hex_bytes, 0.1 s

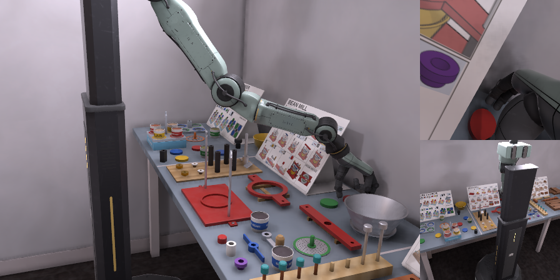R 501 570 1276, 0 100 0, 100 0 2, 68, tips 19 13 149, 31 100 150, 8 100 150, -13 48 80. Base. Camera 600, 1 29 96, 100 -2 0

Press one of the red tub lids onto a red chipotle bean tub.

7FF8058358008008006C78008008007FF7F2800800800800800800800800800800
